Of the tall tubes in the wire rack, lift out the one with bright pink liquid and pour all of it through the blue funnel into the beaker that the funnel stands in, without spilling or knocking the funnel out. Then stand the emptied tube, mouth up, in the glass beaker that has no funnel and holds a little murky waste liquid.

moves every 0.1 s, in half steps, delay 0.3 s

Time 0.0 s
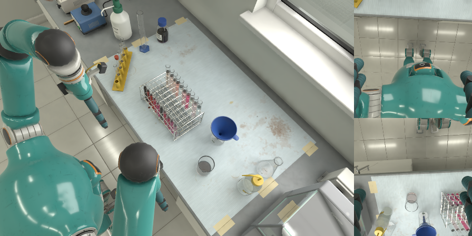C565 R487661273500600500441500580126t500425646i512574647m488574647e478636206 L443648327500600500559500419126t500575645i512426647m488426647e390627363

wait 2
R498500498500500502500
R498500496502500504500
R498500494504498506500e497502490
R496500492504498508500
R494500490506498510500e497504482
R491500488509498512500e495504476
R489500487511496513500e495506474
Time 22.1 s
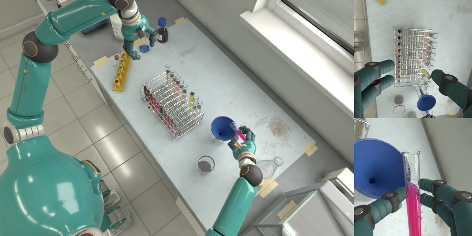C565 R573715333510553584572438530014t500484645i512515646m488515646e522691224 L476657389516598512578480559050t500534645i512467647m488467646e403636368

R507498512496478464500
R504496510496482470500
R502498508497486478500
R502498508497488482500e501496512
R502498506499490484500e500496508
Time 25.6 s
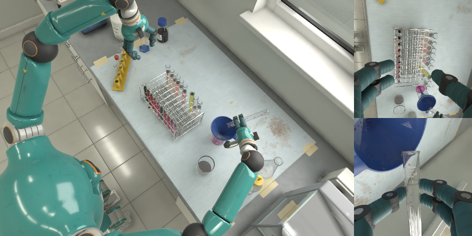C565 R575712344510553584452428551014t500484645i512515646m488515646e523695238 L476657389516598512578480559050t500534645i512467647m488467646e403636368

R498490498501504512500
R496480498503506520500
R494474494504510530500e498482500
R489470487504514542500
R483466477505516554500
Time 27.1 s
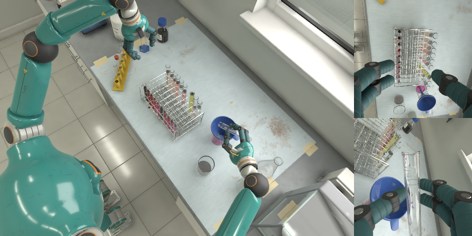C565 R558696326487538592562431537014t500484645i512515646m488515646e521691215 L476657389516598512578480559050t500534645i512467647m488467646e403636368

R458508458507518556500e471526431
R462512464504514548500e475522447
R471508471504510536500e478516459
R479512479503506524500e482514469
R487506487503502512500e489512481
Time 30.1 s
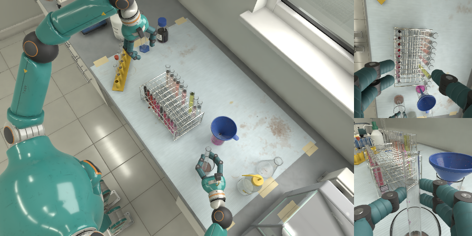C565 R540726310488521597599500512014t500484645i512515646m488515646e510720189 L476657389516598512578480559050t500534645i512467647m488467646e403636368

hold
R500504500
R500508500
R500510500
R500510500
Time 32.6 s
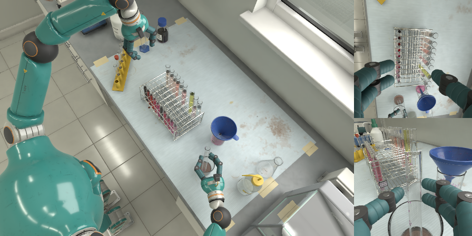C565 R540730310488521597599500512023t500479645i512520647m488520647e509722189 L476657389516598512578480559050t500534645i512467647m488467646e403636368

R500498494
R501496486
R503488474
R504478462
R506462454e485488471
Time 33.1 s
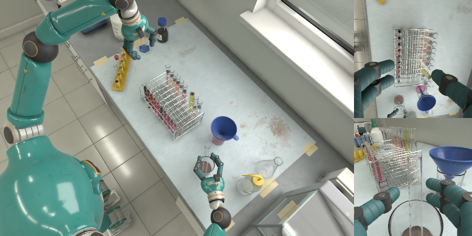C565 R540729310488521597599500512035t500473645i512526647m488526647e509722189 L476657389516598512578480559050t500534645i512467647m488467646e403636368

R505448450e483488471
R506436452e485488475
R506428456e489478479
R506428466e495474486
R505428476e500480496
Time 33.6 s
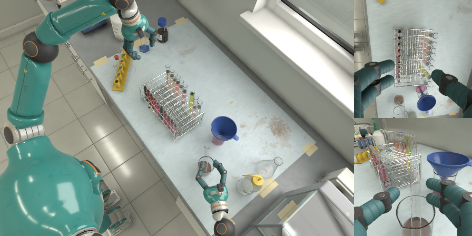C565 R541721299488521597599500512035t500473645i512526647m488526647e505719182 L476657389516598512578480559050t500534645i512467647m488467646e403636368

R503442486e502488500
R502460492
R500480496
hold
hold
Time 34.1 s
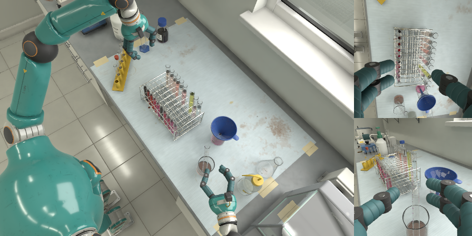C565 R543703291488521597599500512035t500473645i512526647m488526647e504714179 L476657389517598512578480559050t500534645i512467647m488467646e403636368

hold
hold
hold
hold
hold
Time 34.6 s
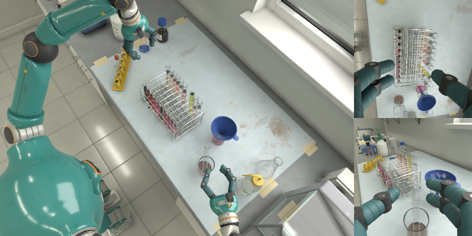C565 R543700290488521597599500512035t500473645i512526647m488526647e504713179 L476657389516598512578480559050t500534645i512467647m488467646e403636368

hold
hold
hold
hold
hold
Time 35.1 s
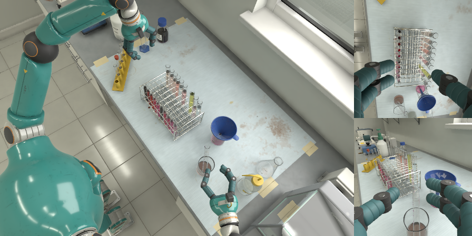C565 R543700290488521597599500512035t500473645i512526647m488526647e504713179 L476657389516598512578480559050t500534645i512467647m488467646e403636368

hold
hold
hold
hold
hold
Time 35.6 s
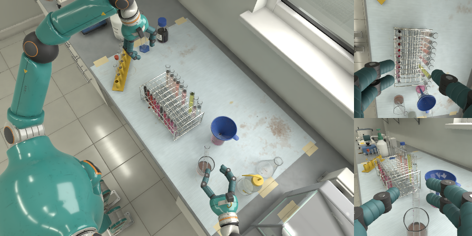C565 R543700290488521597599500512035t500473645i512526647m488526647e504713179 L476657389516598512578480559050t500534645i512467647m488467646e403636368

hold
hold
hold
hold
hold
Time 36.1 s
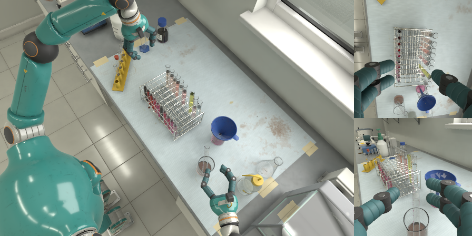C565 R543700290488521597599500512035t500473645i512526647m488526647e504713179 L476657389516598512578480559050t500534645i512467647m488467646e403636368

done
